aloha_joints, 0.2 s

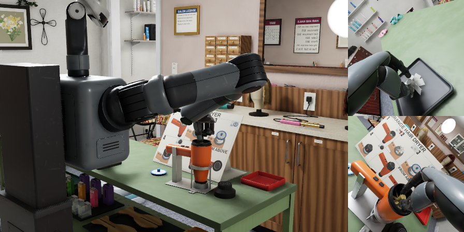R joints 95 72 -105 131 40 -47 85, 539 -73 1012, 11 3 -99, 94 33 11, 3, tips 17 32 124, 25 60 126, 6 44 75, -13 40 67. L joints 66 88 -92 103 -130 77 -59, 467 467 860, 2 11 -99, -21 -97 -11, 10, tips 17 -26 124, 25 -62 125, 6 -44 75, -13 -40 67. Torso joints 659. Base. Camera -611 -954 1373, 73 66 -18, 67 -75 0
[1.148, 1.540, -1.604, 1.795, -2.267, 1.349, -1.023, 0.11, 0.017, -0.026, 0.124, 0.025, -0.062, 0.125, 0.006, -0.044, 0.075, -0.013, -0.040, 0.067, 1.655, 1.256, -1.835, 2.278, 0.696, -0.828, 1.480, 0.03, 0.017, 0.032, 0.124, 0.025, 0.060, 0.126, 0.006, 0.044, 0.075, -0.013, 0.040, 0.067, 0.659, 0.000, 0.000, 0.000]

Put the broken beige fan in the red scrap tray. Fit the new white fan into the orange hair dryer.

[1.145, 1.535, -1.605, 1.791, -2.270, 1.346, -1.019, 0.03, 0.017, -0.032, 0.124, 0.024, -0.056, 0.125, 0.006, -0.044, 0.075, -0.013, -0.040, 0.067, 1.655, 1.255, -1.835, 2.278, 0.695, -0.828, 1.479, 0.01, 0.018, 0.043, 0.120, 0.024, 0.051, 0.121, 0.006, 0.044, 0.072, -0.013, 0.040, 0.064, 0.659, 0.000, 0.000, 0.000]
